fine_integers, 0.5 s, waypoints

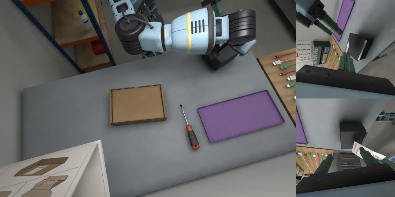R 600 -114 174, -2 50 -86, -100 -3 0, 84. L 487 -42 184, 79 -18 -58, -57 12 -81, 0. Base. Camera 663 -610 703, -26 20 -95, 70 71 -4
59953,-11439,17413,-19539,19035,5307,8421,48680,-4226,18374,-14948,18515,-9579,12,0,0,0

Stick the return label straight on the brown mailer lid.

59968,-11430,17412,-19539,19036,5304,8421,48712,-4221,18341,-14961,18506,-9592,0,108,-566,-382
